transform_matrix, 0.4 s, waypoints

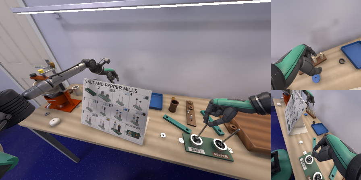R 391 -213 179, -22 25 -94, 77 64 -1, 0, tips 16 37 124, 17 53 125, 6 45 62, -10 43 55, -22 42 50. L 640 288 152, 0 -39 -92, -100 -1 0, 31, tips 15 -15 125, 15 -78 126, 6 -44 74, -10 -40 66, -21 -39 60. Base. Camera 124 20 505, 77 19 -61, 22 -98 -2
right matrix: -0.603 0.766 -0.224 0.391 0.723 0.643 0.251 -0.213 0.336 -0.010 -0.942 0.179; gripper: 0.000; thumb: 0.016 0.037 0.124; index: 0.017 0.053 0.125; middle: 0.006 0.045 0.062; ring: -0.010 0.043 0.055; little: -0.022 0.042 0.050
left matrix: 0.014 -1.000 0.004 0.640 -0.920 -0.014 -0.392 0.288 0.392 0.002 -0.920 0.152; gripper: 0.031; thumb: 0.015 -0.015 0.125; index: 0.015 -0.078 0.126; middle: 0.006 -0.044 0.074; ring: -0.010 -0.040 0.066; little: -0.021 -0.039 0.060
base: 0.000 0.000 0.000

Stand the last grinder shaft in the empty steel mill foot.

right matrix: -0.595 0.772 -0.222 0.392 0.730 0.635 0.254 -0.212 0.337 -0.011 -0.942 0.174; thumb: 0.017 0.048 0.121; index: 0.018 0.042 0.122; ring: -0.010 0.044 0.055; little: -0.021 0.040 0.052
left matrix: 0.005 -1.000 -0.001 0.640 -0.921 -0.005 -0.390 0.288 0.390 0.003 -0.921 0.152; index: 0.015 -0.077 0.126; ring: -0.010 -0.040 0.067; little: -0.022 -0.039 0.059
